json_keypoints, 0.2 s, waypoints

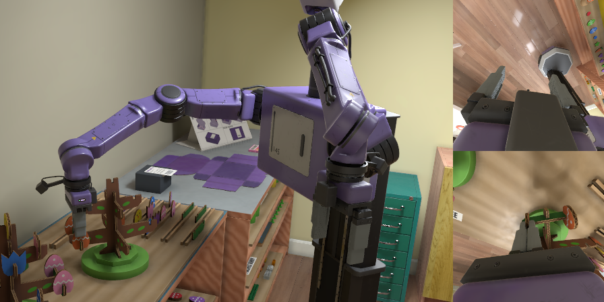R 640 -187 930, -4 -2 -100, 1 -100 2, 5. L 333 483 1149, 0 0 -100, 0 -100 0, 94. Base. Camera 922 1194 1560, -44 -86 -27, -90 44 6
{"right": {"points": [644.8, -184.9, 1049.5, 640.1, -174.7, 929.4, 640.4, -200.2, 929.9]}, "left": {"points": [332.9, 483.5, 1269.2, 332.9, 426.5, 1149.2, 332.9, 540.5, 1149.2]}, "base": [0.0, 0.0, 0.000]}

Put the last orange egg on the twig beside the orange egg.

{"right": {"points": [644.4, -186.8, 1050.8, 640.2, -178.0, 930.7, 640.4, -198.4, 931.0]}, "left": {"points": [333.9, 482.9, 1269.6, 334.0, 426.0, 1149.6, 333.9, 540.0, 1149.7]}}
